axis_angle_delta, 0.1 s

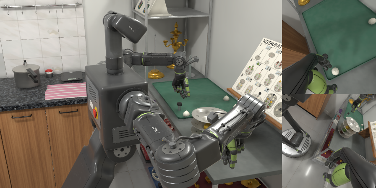R 279 -379 223, -7 -22 -97, 26 94 -23, 18, tips 15 31 124, 23 63 126, 6 63 125, -10 40 66, -21 39 60. L 533 366 134, 15 -46 -88, -10 -89 44, 48, tips 15 -15 124, 24 -78 125, 7 -79 125, -10 -40 66, -22 -39 60. Base. Camera -280 -1071 800, 33 87 -37, 93 -36 -1

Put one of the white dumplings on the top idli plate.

right position: 0.0 0.0 0.0; gripper: 1.7; thumb: 0.0 0.1 0.0; middle: 0.0 0.0 0.0; ring: 0.0 0.0 0.0; little: 0.0 0.0 0.0
left position: 2.4 4.3 -1.3; rotation: 0.99 -0.05 -0.14 8.3; gripper: 4.8; thumb: 0.0 0.0 0.0; ring: 0.0 0.0 0.0; little: 0.0 -0.1 0.0
base: 0.0 0.0 0.0
